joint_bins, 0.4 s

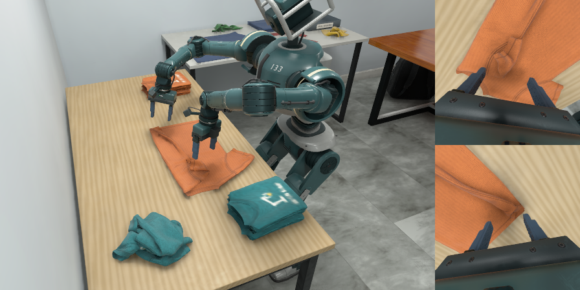R joints 79 56 -82 105 -104 84 -9, 484 -260 865, 17 0 -99, 84 -52 14, 66. L joints 110 22 -118 115 -89 64 31, 395 56 868, 14 0 -99, -85 -51 -12, 90. Torso joints 332. Base. Camera 723 1042 1619, -30 -76 -57, -93 36 0

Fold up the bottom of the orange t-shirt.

127 119 124 110 131 127 65 152 118 129 128 113 134 128 57 209 128 128 128 128
